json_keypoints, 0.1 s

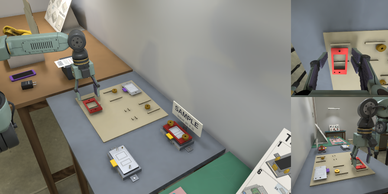R 631 147 47, -3 -12 -99, 95 -30 0, 68. Base. Camera 165 -621 673, 59 54 -59, 68 -73 1
{"arm": {"points": [635.1, 161.5, 166.4, 589.0, 160.7, 47.2, 672.9, 133.9, 47.5]}, "base": [0.0, 0.0, 0.000]}

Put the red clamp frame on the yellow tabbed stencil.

{"arm": {"points": [634.9, 159.4, 154.0, 588.8, 158.6, 34.8, 672.7, 131.7, 35.1]}}
